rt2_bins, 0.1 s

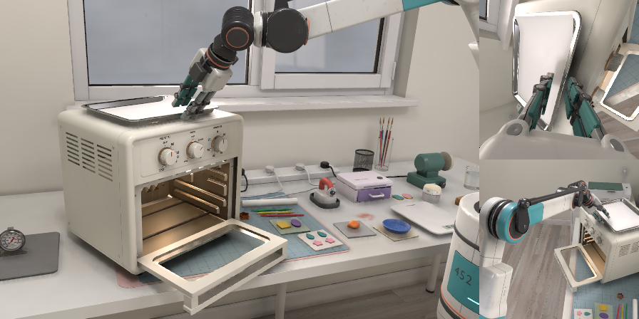R 754 -394 408, 30 -57 -77, -35 68 -64, 31. Camera 1011 652 614, -34 -89 -30, -94 35 4

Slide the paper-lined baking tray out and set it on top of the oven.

0 126 131 131 127 128 128 181
